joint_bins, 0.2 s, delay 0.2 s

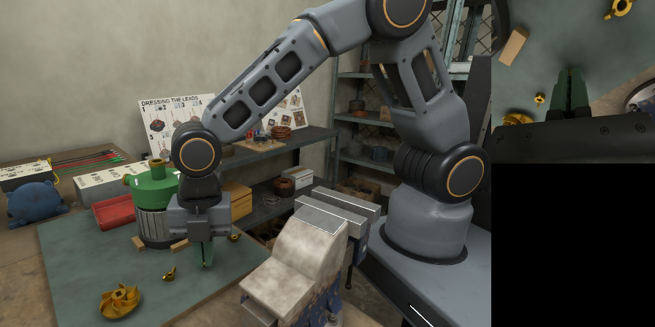R joints 3 26 104 0 50 -79, 506 -26 956, 0 0 -100, -97 25 0, 2. Torso joints 499. Base. Camera 546 367 1259, -26 -90 -34, -96 29 -2

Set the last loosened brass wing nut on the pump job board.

128 128 128 128 128 128 45 128 128 128 128
